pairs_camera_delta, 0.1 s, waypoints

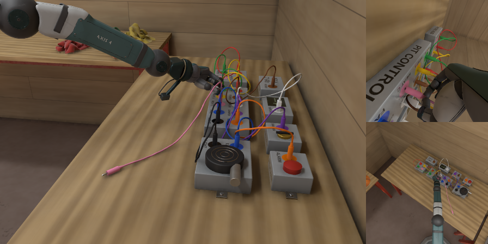R 129 -96 1035, 85 53 0, 28 -45 85, 0, tips 17 36 105, 19 50 107, 7 43 64. Base. Camera 481, 0 -89 -46

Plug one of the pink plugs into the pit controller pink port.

position x=-1 y=+12 z=+5 rotation rx=-0.4 ry=-0.7 rz=+1.0 grip=+1 thumb thumb_x=+3 thumb_y=+13 thumb_z=-7 index index_x=+2 index_y=-13 index_z=-9 middle middle_x=+0 middle_y=+1 middle_z=-2 | base forward=+1 left=+0 turn_left=+0.0
